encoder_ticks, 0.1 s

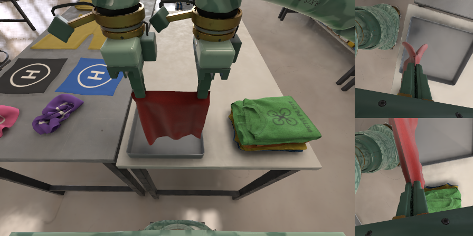R joints 107 22 -76 109 151 -130 46, 401 -54 280, -4 1 -100, 100 1 -4, 2. L joints 119 28 -89 111 150 -113 32, 399 80 283, -4 -1 -100, 100 1 -4, 2. Torso joints 290. Base. Head 0 54. Camera 159 0 515, 59 0 -81, 0 -100 0
3260,2301,1187,3286,3770,567,2569,2,3405,2369,1030,3316,3751,759,2410,2,290,0,0,2048,2048,2663

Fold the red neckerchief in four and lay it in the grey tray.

3256,2295,1177,3307,3771,585,2585,1,3397,2382,1027,3350,3748,773,2420,0,290,0,0,2048,2048,2663
